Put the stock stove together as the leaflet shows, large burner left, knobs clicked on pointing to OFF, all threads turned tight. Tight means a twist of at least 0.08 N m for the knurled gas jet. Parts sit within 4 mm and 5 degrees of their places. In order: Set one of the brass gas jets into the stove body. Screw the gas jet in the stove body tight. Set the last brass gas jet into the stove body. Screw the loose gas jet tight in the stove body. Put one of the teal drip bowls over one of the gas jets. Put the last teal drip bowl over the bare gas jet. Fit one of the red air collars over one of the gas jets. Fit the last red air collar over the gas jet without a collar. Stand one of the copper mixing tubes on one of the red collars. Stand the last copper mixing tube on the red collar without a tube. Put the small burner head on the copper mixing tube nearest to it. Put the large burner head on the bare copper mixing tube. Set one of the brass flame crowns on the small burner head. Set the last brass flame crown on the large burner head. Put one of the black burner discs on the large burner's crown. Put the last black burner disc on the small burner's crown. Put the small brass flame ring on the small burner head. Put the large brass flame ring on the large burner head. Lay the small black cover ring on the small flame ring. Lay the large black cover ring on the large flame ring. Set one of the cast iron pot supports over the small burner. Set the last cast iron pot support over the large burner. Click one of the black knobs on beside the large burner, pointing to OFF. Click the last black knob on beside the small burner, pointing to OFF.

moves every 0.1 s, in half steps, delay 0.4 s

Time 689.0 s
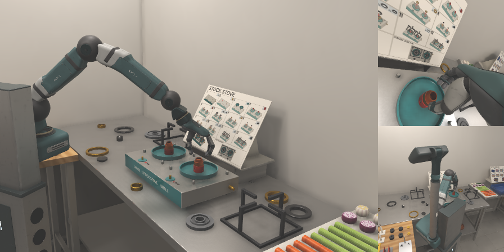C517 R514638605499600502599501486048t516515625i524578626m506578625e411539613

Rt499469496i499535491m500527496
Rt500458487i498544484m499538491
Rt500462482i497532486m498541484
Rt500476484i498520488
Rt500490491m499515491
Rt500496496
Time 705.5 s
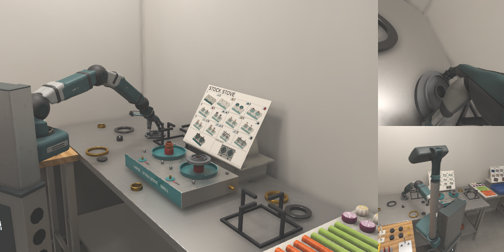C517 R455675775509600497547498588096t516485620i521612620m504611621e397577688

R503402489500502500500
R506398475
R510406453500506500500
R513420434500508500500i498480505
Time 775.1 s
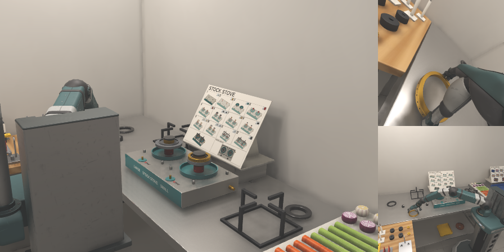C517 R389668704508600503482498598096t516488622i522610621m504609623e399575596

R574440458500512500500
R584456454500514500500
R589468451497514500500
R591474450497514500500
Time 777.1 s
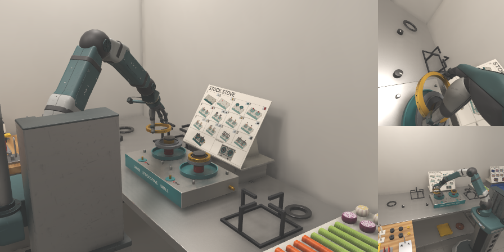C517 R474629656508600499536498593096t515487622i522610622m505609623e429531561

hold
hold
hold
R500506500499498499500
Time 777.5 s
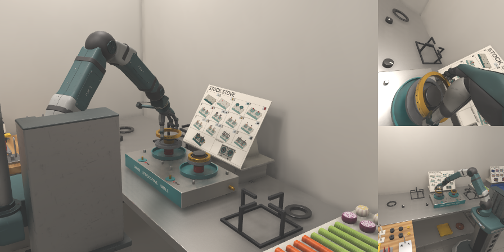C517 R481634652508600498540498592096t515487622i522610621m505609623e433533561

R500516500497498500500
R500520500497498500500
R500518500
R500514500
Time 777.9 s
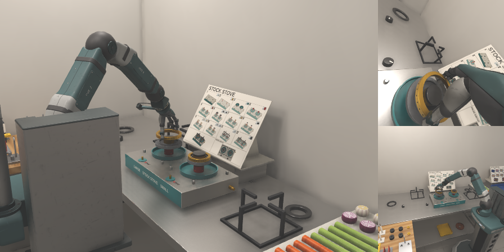C517 R481635652509600498539498592096t515487622i521610621m505609623e433533562

R500512500t501517503
R500510500
R500508500
hold
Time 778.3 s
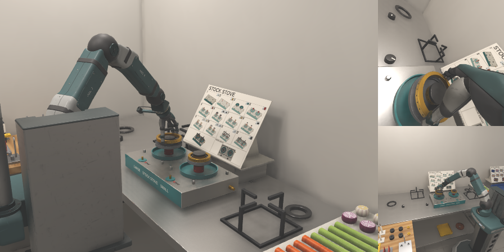C517 R482639652509600497538500592096t515487622i521610621m505609623e434535564

hold
R499498499
hold
hold
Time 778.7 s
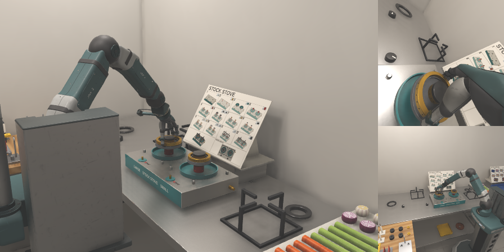C517 R481641652509600497538500592096t516487622i521610621m505609623e434536564

hold
R500498500t498517503i498482505
hold
R500500500t499513502i499486504m501495501
Rt500504501i500495501m500498500
Rt501499500i500501499m500501499
Rt500497499i500503498m500503498
Rt500496499i500505497m500505497
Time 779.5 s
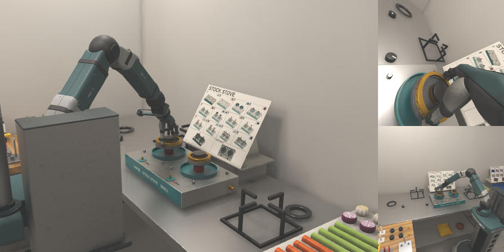C517 R481641652509600497538500592096t516487622i521610622m504609623e434536564

Rt498488493i500511492m500511493
Rt499491494i500508495m500507496
Rt499496496i500502499m500501500
Rt500501500i500495504
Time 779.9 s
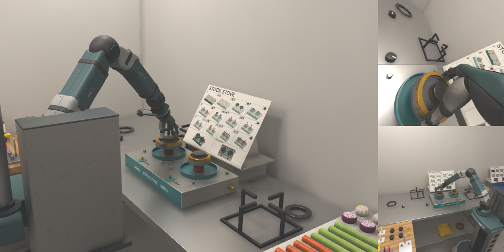C517 R481641652509600497538500592096t516484622i522612620m504611622e434536564

Rt500502501
hold
hold
hold
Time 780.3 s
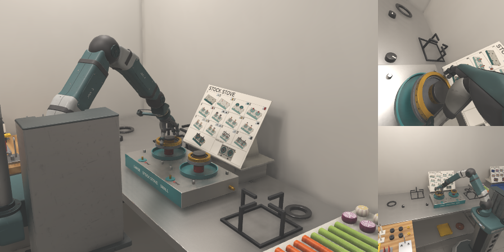C517 R481641652509600497538500592096t515476616i522620615m504618618e434536564

hold
R500482500
R500464500t500502501i500495503m500495504
R503450492501502501500t500510506m500490506
R506444480501506501500i500495503m500495503
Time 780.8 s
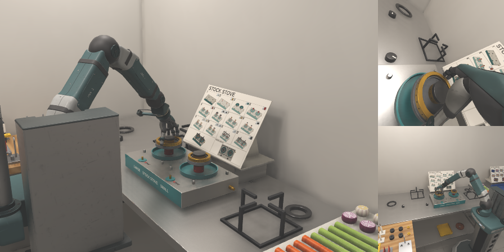C517 R481641652509600497538500592096t515477617i522615619m504616619e434536564

R512444466501510504500t500508504i500495503m500494503
R516452456501514504500m500499500
R514464458501512504500t500507502i500496501m500497501
R512476469501510504500t500501500i500497501
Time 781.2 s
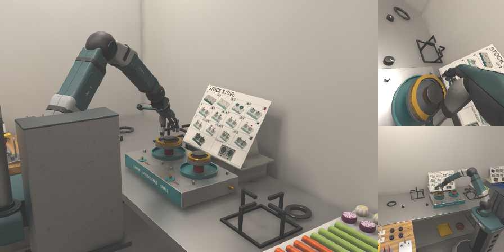C517 R482632650508600497540499592096t515484621i521611621m504609624e432532559

R507488484t500504501i500497501
Rt500508502i500494502m500497501
R501500499500500500500t500515503i499489503m500494501
R501500499t500496499i500502500m500501500
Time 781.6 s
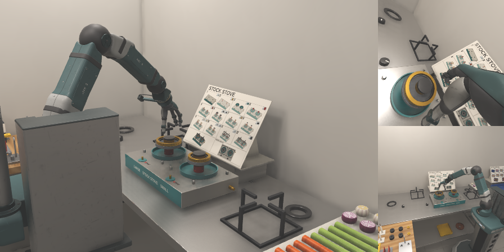C517 R485623642505600498548499587096t515491624i521606624m504607625e430526552

Rt500491498
B508500500
B522500500
B534500500
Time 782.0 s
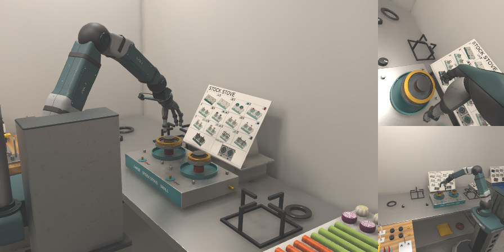C517 R485623641505600498549499587086t515499626i521599626m504602626e430526551

B536500501
B526500501
B511500499
B501500492
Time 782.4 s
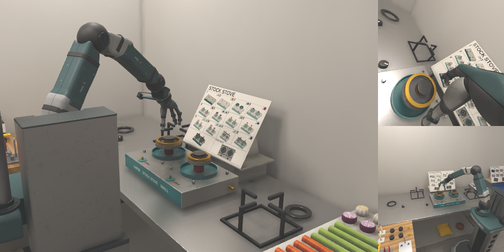C517 R480623648505600498549499587096t515488623i521604625m504606625e425526558

B499500482
B499500470
R500500503 B500500459
B500500449
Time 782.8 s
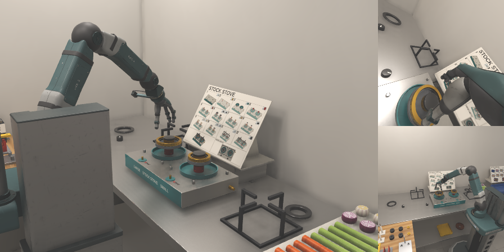C517 R478623653505600498550499587096t515488623i521604625m504606625e422526564

R501500499 B500500441
B500500434
R501500499 B500500429
B500500425
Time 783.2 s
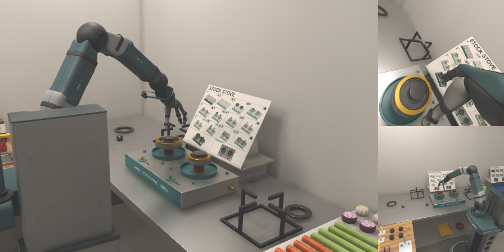C517 R494623644505600498560499580096t515488623i521604625m504606625e428526561

B500500423
B500500422
R500500500500500500500 B500500423
B500500427
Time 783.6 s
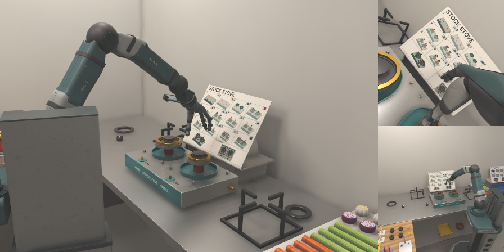C517 R519623622504600497575499566096t515488623i521604625m504606625e437526556

B500500432
B500500438
B500500446
B500500454
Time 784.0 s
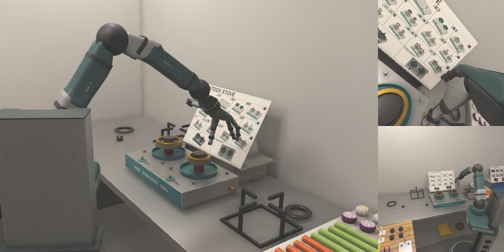C517 R541623593503600496588499547096t515488623i521604625m504606625e446526547

R499500501 B500500465
B500500476
B500500487
R499500501
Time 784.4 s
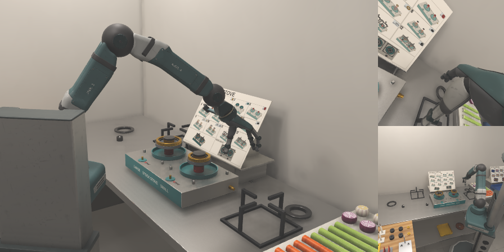C517 R553623569502600495595499531096t515488623i521604625m504606625e451526540

hold
hold
hold
R521506499
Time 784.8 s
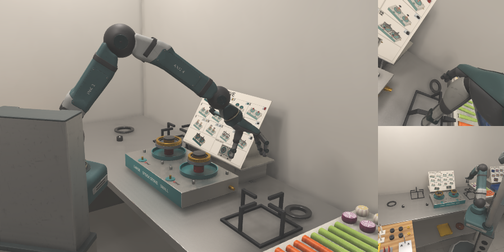C517 R555623562502600495596499527096t515488623i521604625m504606625e452526538

R545514500500502500500
R568522501501504501500
R583526499503506500500
R591530498501506499500
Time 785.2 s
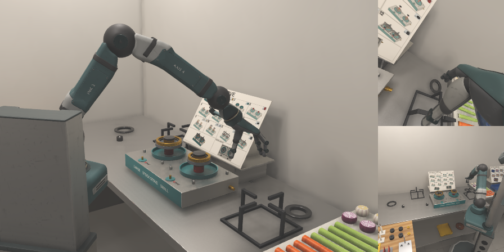C517 R556623562502600495596499527096t515488623i521604625m504606625e454527538

R595532496501506499500
R595536494501506499500
R592540491501506499500
R585548484503508497500
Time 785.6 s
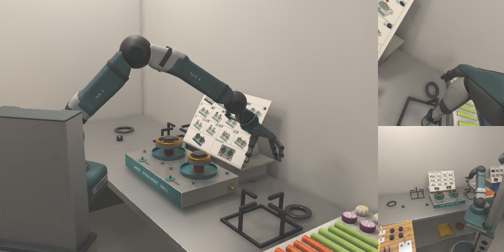C517 R573629562501600496597500523096t515488623i521604625m504606625e467538540

R575558479503510497500
R555574479503508497500
R535586482503506497500
R520590486501504499500
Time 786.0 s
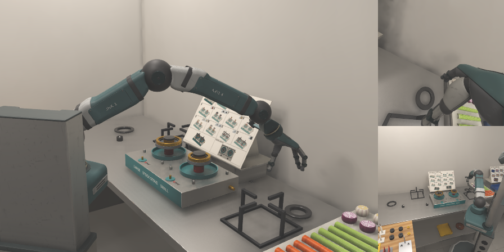C517 R593638560500600498598500518096t515488623i521604625m504606625e482557540

R510588493
R504572499
R501548499
R500524500
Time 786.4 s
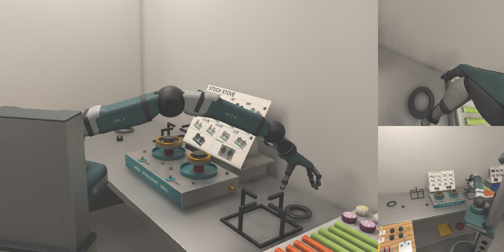C517 R602655557500600499599500513096t515488623i521604625m504606625e490576539

hold
hold
hold
R499516499
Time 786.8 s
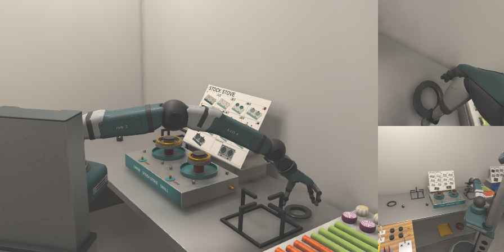C517 R603667556501600499599500513096t515488623i521604625m504606625e492583539

R499532499t500504501i500495500m500495500
R500534500
R499528501i500497500m500494500
R499520501t500507500i500505498m500495500
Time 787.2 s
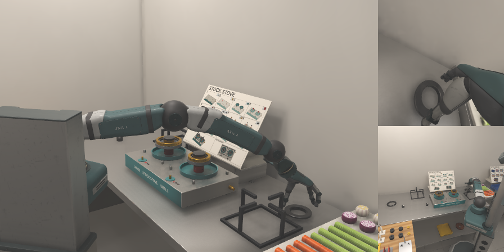C517 R602668556501600499599499513096t515488623i521604625m504606625e492584539

Rt500503500m500494500
R499508499t500503501m500495500
Rm500495500
Rt500511502i500499500m500499500
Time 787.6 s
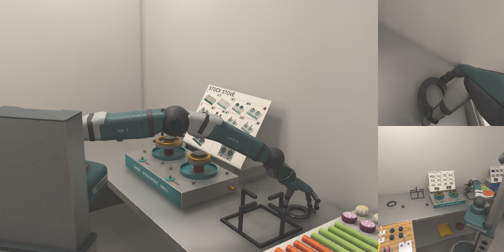C517 R602674557501600499599499513094t515490624i521599626m504600625e493588539

Rt500521503i500494502m500496501
Rt501530502i499488503m500493501
Rt500530501i499486502m500490500
Rt500528501i499485503
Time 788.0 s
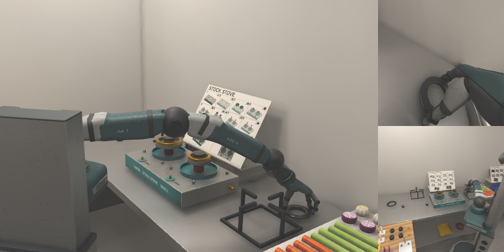C517 R602675557501600499599499513092t515492624i521601626m504597625e493589539

Rm500489500
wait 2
R500480500
R500456500
R500430500
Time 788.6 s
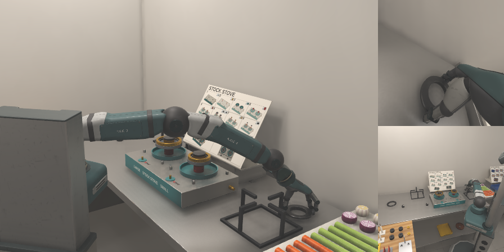C517 R602675557501600499599499513089t515495624i521601626m504598625e493588539

R497416503
R494404514
R486404528500496500500
R470420549500492500500
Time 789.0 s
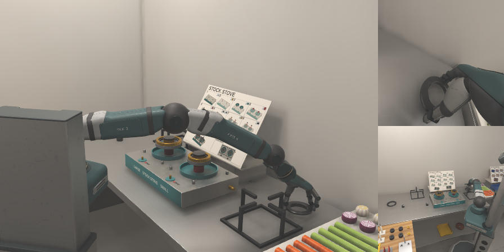C517 R602667557501600499599499513089t515495624i521601626m504598625e492582539

R456440566500490500500
R439458569500488500500
R423468562500488500500
R413472554500488500500
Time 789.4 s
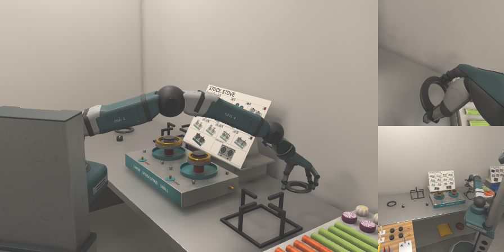C517 R599648563501600500599499516089t515495624i521601626m504598625e487568541

R409474550500490503500
R406476545500490503500
R405478543499488501500
R404478542499488501500
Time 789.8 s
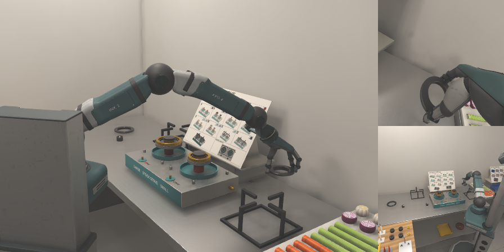C517 R583640576502600500597498525089t515495624i521601626m504598625e477551546

R404478542500488503500
R405478543500488503500
R405476543500486500500
R404476542500486500500
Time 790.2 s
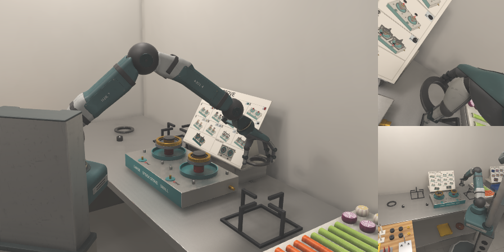C517 R563635585502600500594498533089t515495624i521600626m504598625e464537548

R404478542500486503500
R403480545500484503500
R403484545499484501500
R406494542499484501500
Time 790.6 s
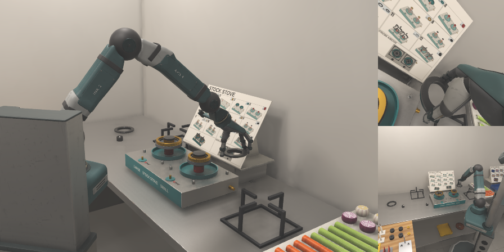C517 R542631593503600500590498543089t515495624i521600626m504598625e451527548

R418506539500484500500
R447524526500490500500
R477534514500496503500
R493524507
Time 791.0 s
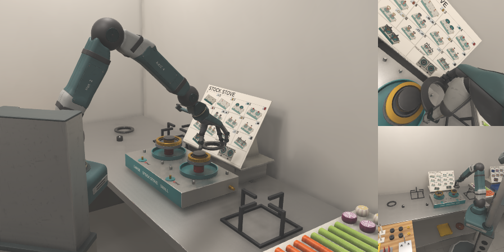C517 R521628602502600500585498553089t515495624i521600626m504598625e439521547

hold
Rt500526501i498485503m502488500
hold
R501500501
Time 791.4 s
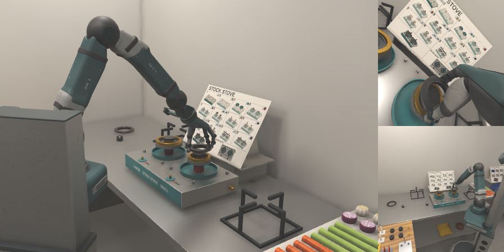C517 R514633605501600500582499557089t515495624i521600626m504598625e438521549

R500504500503504500500
R499506499506506500500
R499512499506506500500
R501516499
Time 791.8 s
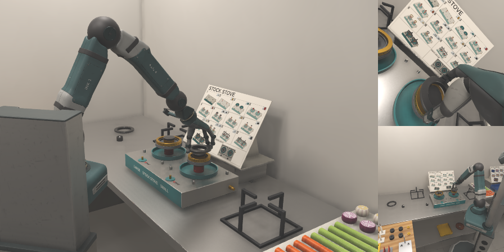C517 R514633605501600500582499557089t515495624i521600626m505598625e438521549

R501516499501502501500
R500510500
R500508500
R500506500
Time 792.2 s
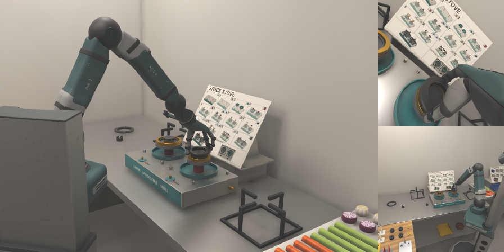C517 R514636605501600503584497554089t515494624i521600626m505598625e440522550

R500504500
hold
hold
hold
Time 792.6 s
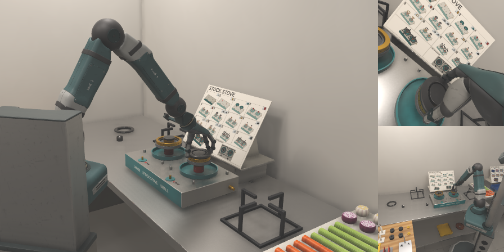C517 R514639605501600503585498553089t515494624i521600626m505598625e441523551

Rt502526501m500489500
R499498499
hold
R500500500t501520502i499489502m501492500
Rt500507501i500497501m501497500
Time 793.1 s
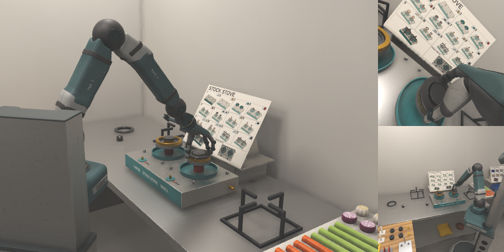C517 R514639605501600503585498553089t515494624i521600626m505598625e441523551

Rt499499500i500501500m500501500
Rt499497500i500504499m500504500
Rt500496500i500506498m500506500
Rt500493498i500511494m500509499
